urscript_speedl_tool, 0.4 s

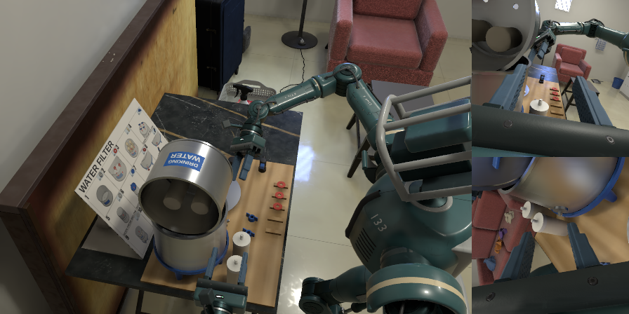R 35 888 863, -27 49 -83, -53 64 56, 42. L 13 839 557, 18 -14 97, 98 -1 -18, 59. Base. Camera 1836, 2 69 73, 100 -3 0

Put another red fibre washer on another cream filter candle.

speedl(in_tool([-0.114, 0.010, -0.005, -0.44, -0.51, -1.64]), a=5) # right
rq_move(157) # right
speedl(in_tool([-0.020, 0.178, -0.058, 0.01, 0.47, 0.03]), a=5) # left
rq_move(111) # left
set_base([0.000, 0.000, 0.000])
